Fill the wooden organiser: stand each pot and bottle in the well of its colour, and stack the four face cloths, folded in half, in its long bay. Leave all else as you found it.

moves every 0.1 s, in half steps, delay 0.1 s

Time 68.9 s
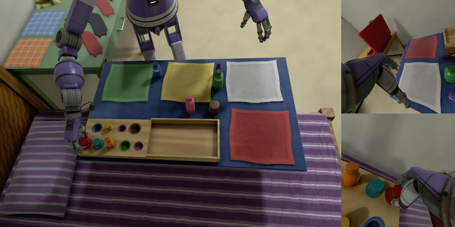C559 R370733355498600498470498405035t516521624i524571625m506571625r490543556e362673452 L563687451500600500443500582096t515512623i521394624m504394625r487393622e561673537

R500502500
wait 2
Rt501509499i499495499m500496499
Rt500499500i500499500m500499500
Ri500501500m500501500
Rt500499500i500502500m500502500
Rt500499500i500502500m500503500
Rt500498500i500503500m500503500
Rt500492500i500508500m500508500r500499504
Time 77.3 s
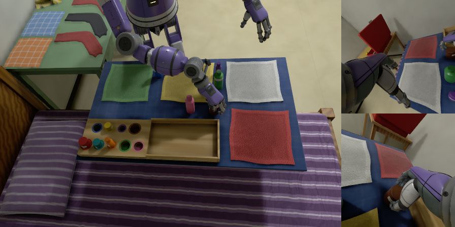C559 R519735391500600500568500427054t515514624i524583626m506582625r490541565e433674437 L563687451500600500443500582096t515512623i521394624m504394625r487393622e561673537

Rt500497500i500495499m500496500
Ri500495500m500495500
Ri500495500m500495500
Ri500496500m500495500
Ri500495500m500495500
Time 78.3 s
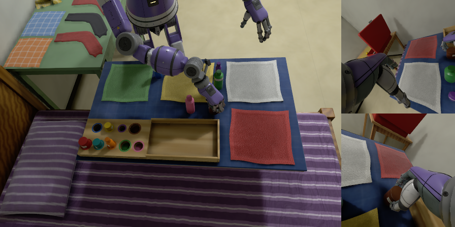C559 R519735391500600500568500427042t515512624i524570626m506569626r490541566e433674437 L563687451500600500443500582096t515512623i521394624m504394625r487393622e561673537

Rt501520497i499492498m500492497
Rt501518497r500500497
Rt501519497i499489498m500489497r500500497
Rr500500497
Rr500500497
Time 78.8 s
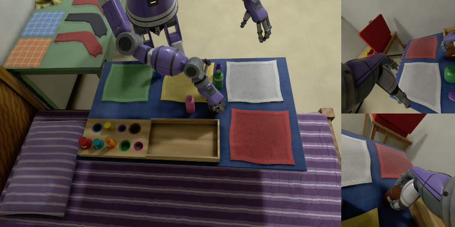C559 R519735391500600500568500427039t515516624i524570626m507569625r490541562e433674437 L563687451500600500443500582096t515512623i521394624m504394625r487393622e561673537

hold
Rr500501497
hold
hold
R500494500r500501498
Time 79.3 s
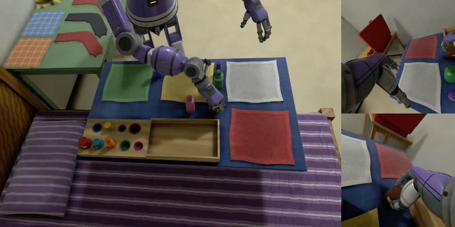C559 R519735391500600500568500427039t515515625i524569626m507569626r490542558e433674437 L563687451500600500443500582096t515512623i521394624m504394625r487393622e561673537

R500484500
R500470500
R498456499
R498438499
R498428496
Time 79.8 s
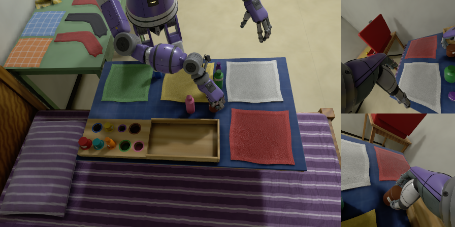C559 R518727391500600500568500427039t515515625i524569626m507568626r490543556e432673435 L563687451500600500443500582096t515512623i521394624m504394625r487393622e561673537

R488440486502504501500
R474454471502508501500
R462478458500512500500
R451490445500516500500
R448498443500516500500e472488485
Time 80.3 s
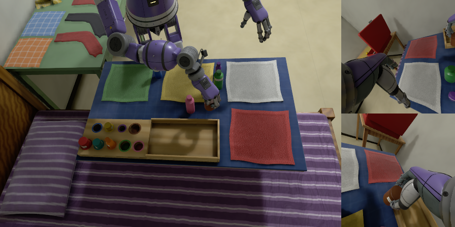C559 R512715383500600500562500422039t515515625i524569626m507568626r490543556e427669430 L563687451500600500443500582096t515512623i521394624m504394625r487393622e561673537

R444496440500516500500
R442498451500518500500
R437500464500520500500
R429500479500518500500
R422500488500520500500t502520496r500501500
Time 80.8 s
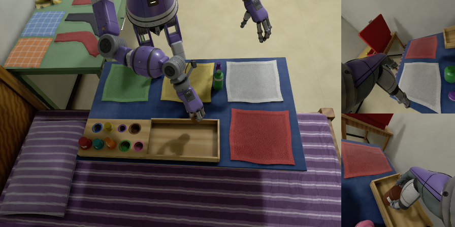C559 R495714371500600500548500412039t515515625i524569626m507568626r490543556e418667428 L563687451500600500443500582096t515512623i521394624m504394625r487393622e561673537

R422502495500520500500
R421502497502520501500
R422502495502520501500e440502504
R419502496500520500500
R424502497500520500500
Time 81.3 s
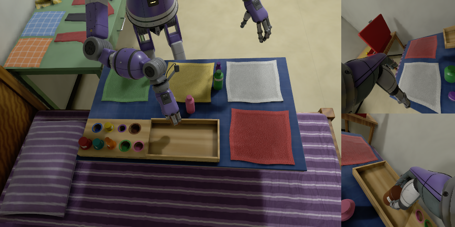C559 R471715369501600500529500404039t516515624i524569626m507568626r490544556e398671430 L563687451500600500443500582096t515512623i521394624m504394625r487393622e561673537

R419502496502520501500
R419502496502520501500
R421502497499520502500
R421504500499518502500
R420504502502518501500e447492516
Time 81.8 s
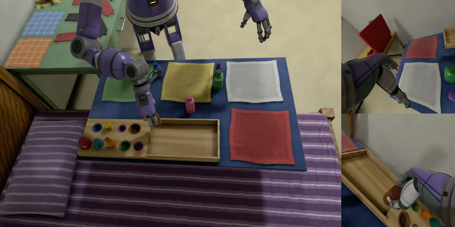C559 R451715369500600500512500401039t516515624i524569626m507568626r490544556e386671434 L563687451500600500443500582096t515512623i521394624m504394625r487393622e561673537

R422506503502518501500e448488517
R424506502500518500500
R429508503500516500500
R438512504500514503500
R456520503500510503500
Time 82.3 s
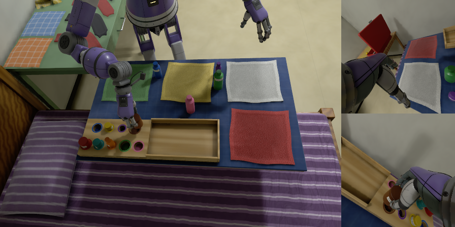C559 R430717370500600500495500400039t516515624i524569626m507568626r490544556e372670440 L562687451500600500443500582096t515512623i521394624m504394625r487393622e561673537

R476530502502506501500
R490534500
R497530500
R500520500
R502512501
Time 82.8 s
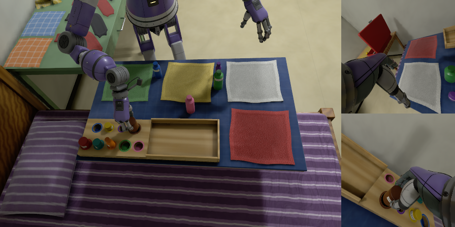C559 R425725370499600501491501400039t516515624i524569626m507568626r490544556e369671443 L563687451500600500443500582096t515512623i521394624m504394625r487393622e561673537

hold
R500502500
hold
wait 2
R500502500498500499500
R498504499496500499500
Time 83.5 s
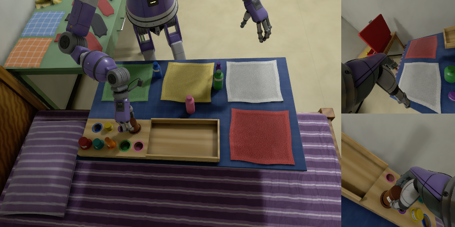C559 R426726370499600501491501400039t516515624i524569626m507568626r490544556e370672443 L563687451500600500443500582096t515512623i521394624m504394625r487393622e561673537

R498506499
hold
R500502500
hold
R500500500
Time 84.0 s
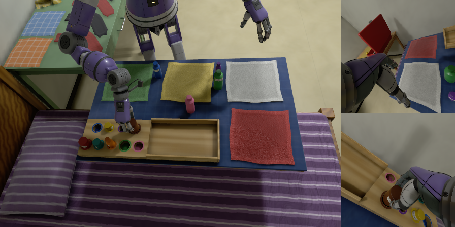C559 R425727370499600499491499400039t516515624i524569626m507568626r490544556e369672444 L563687451500600500443500582096t515512623i521394624m504394625r487393622e561673537

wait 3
R502502501
R502504501
R500506500
R500508500
R500508500
hold
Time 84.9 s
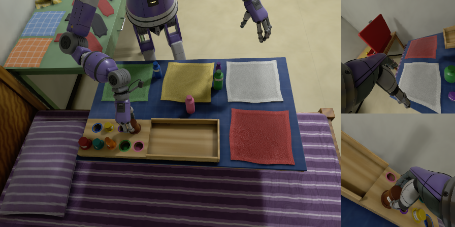C559 R426729370499600499492499400039t516515624i524569626m507568626r490544556e370673444 L563687451500600500443500582096t515512623i521394624m504394625r487393622e561673537

R500502500
hold
hold
hold
R500504500
R500510500
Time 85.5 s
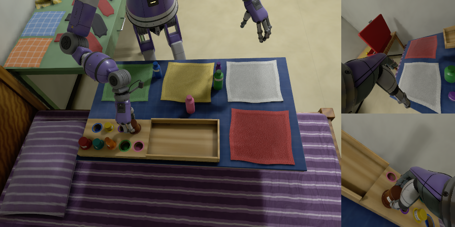C559 R426729370499600499491499400039t516515624i524569626m507568626r490544556e370673444 L563687451500600500443500582096t515512623i521394624m504394625r487393622e561673537

R500514500
R500512500
R500510500
R500508500
hold
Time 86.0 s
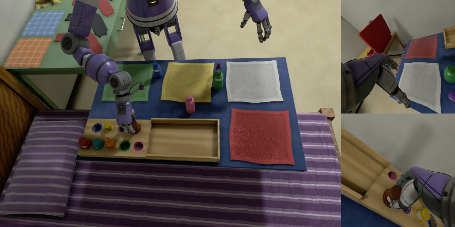C559 R426732370499600499492499400039t516515624i524569626m507568626r490544556e371674444 L563687451500600500443500582096t515512623i521394624m504394625r487393622e561673537

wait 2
Rt500510499i499495499m500495499
Rt500499500i500499500m500499500
Ri500501500m500501500
Rt500499500i500502500m500502500
Rt500499500i500503500m500503500
Rt500498500i500503500m500503500
R500500500t500493500i500511500m500511500r500498504
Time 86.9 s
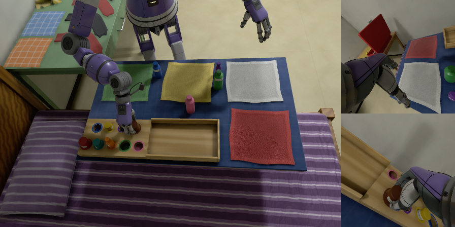C559 R426733370499600499491499400045t516512624i524572626m507571626r490544556e371675445 L563687451500600500443500582096t515512623i521394624m504394625r487393622e561673537

Rt500492500i500513499m500514499r500497506
Rt499495500r500497507
Rt499500500r500499505
Rt500503500i500501500m500501500r500500504
Rt500503500
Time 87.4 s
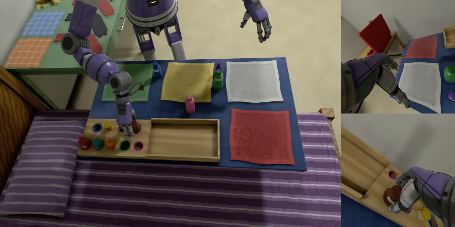C559 R426733370499600499491499400065t515506624i524586625m507586625r490540564e371675445 L563687451500600500443500582096t515512623i521394624m504394625r487393622e561673537

hold
hold
R500492500
R500484500e493488493
R500470500
R502456501
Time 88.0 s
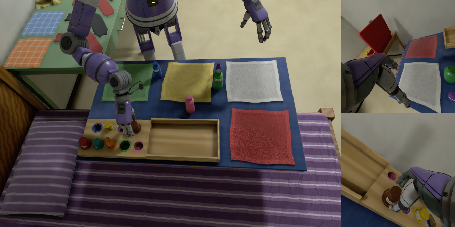C559 R425731370499600499491499400062t515508624i524586625m507585625r490540566e370673444 L563687451500600500443500582096t515512623i521394624m504394625r487393622e561673537

R505444506500496500500
R516444516500492500500
R531460529500486500500
R544476544503478500500t500502500i500497500m500497500
R553488553503474500500t500505500i500494500m500495500
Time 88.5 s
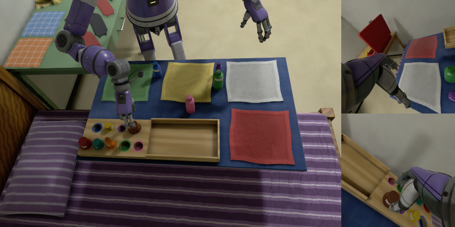C559 R431718375500600499500499400062t515508624i524586625m507585625r490540566e368670443 L563687451500600500443500582096t515512623i521394624m504394625r487393622e561673537

R556492555500472500500m500495500
R558494557500472500500t500504500i500496500m500496500
R558492557502472501500t500504500i499498500e509502494
R556492555503472500500t500501500
R556492555501472498500t500503500i500498500m500498500
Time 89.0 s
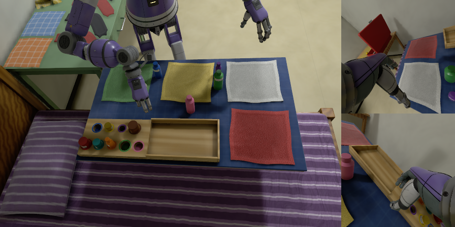C559 R446715390499600499526499403050t515515624i524579625m507579625r490540566e369671443 L563687451500600500443500582096t515512623i521394624m504394625r487393622e561673537

R557492558501472498500t499500500i501500500m499500500
R556492555502472501500
R558492557502472501500t500499500i500501500m500501500
R556492555501472498500
R555492557501472498500e530506489
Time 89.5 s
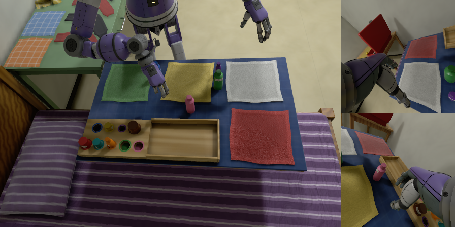C559 R462713406499600500551500414049t515515624i524579625m506579625r490540566e375674441 L563687451500600500443500582096t515512623i521394624m504394625r487393622e561673537

R558492557500472500500
R557492554500474500500
R559494552503474500500
R563496550503474500500
R566498545500474500500
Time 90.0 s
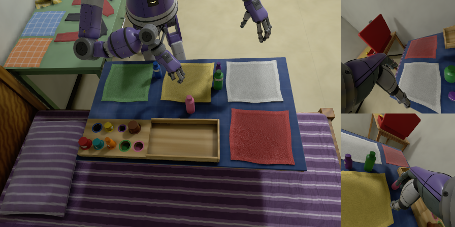C559 R478711421500600500572500430049t515515624i524579625m506579625r490540566e385677439 L563687451500600500443500582096t515512623i521394624m504394625r487393622e561673537

R567502544500476500500
R570502543501476498500e559504490
R568502542501476498500
R567500541500476500500
R568502542500478500500
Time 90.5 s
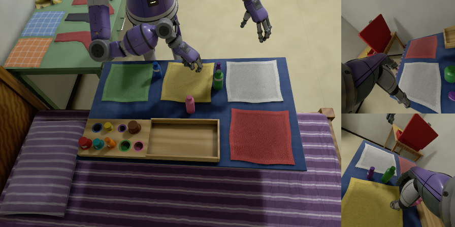C559 R499712434499600500587501451049t515515624i524579625m506579625r490540566e405679436 L562687451500600500443500582096t515512623i521394624m504394625r487393622e561673537

R568502542500478500500
R566500542501476498500
R567500541500476497500
R563506536498478499500e556492504
R556514528500482500500e550492506
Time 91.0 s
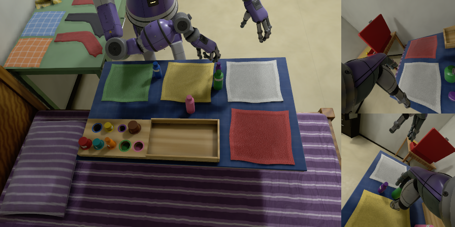C559 R516712444500600500595500469049t515515624i524579625m506579625r490540566e419679437 L562687451500600500443500582096t515512623i521394624m504394625r487393622e561673537

R546522518501488498500e537498510
R534528507501492498500
R526528502
R520524500498498499500
R513518499498498499500
